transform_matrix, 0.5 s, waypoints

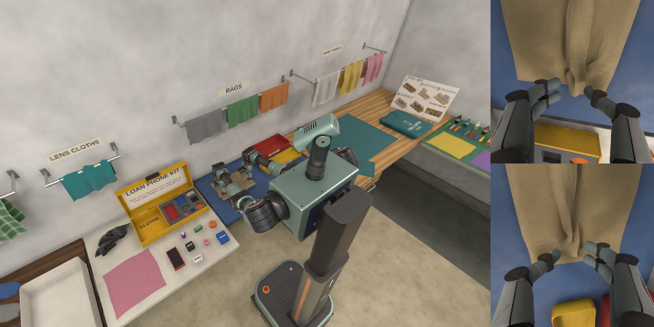R 650 -106 824, 16 2 -99, 99 -2 16, 34, tips 0 -26 145, 12 25 147, -12 25 147. L 652 101 824, 16 -2 -99, -99 1 -16, 34, tips 0 26 145, 12 -25 147, -12 -25 147. Base. Camera -324 583 2072, 59 -42 -69, -60 -80 -3
right matrix: 0.019 0.987 0.162 0.650 0.999 -0.023 0.025 -0.106 0.028 0.162 -0.986 0.824; gripper: 0.034; thumb: 0.000 -0.026 0.145; index: 0.012 0.025 0.147; middle: -0.012 0.025 0.147
left matrix: -0.010 -0.988 0.156 0.652 -1.000 0.007 -0.023 0.101 0.021 -0.156 -0.988 0.824; gripper: 0.034; thumb: 0.000 0.026 0.145; index: 0.012 -0.025 0.147; middle: -0.012 -0.025 0.147
base: 0.000 0.000 0.000

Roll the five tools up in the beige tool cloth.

right matrix: 0.019 0.990 0.138 0.648 1.000 -0.019 0.000 -0.105 0.003 0.138 -0.990 0.802
left matrix: -0.011 -0.991 0.134 0.650 -1.000 0.011 0.001 0.098 -0.003 -0.134 -0.991 0.802
